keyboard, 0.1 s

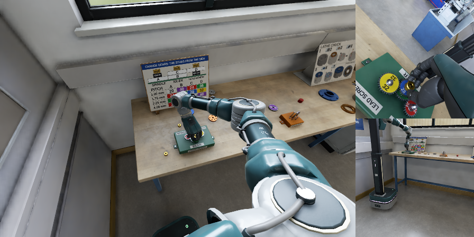R 93 666 410, 7 100 -6, 51 -9 -85, 10, tips 14 32 124, 24 60 126, 6 54 125, -10 43 56, -22 42 51. Base. Head -25 51. Camera 1602, 0 78 62, 100 0 0

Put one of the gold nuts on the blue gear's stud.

> e12 j1 x10 thumb 0 2 -1 index 0 -1 -1 middle 0 -1 -1
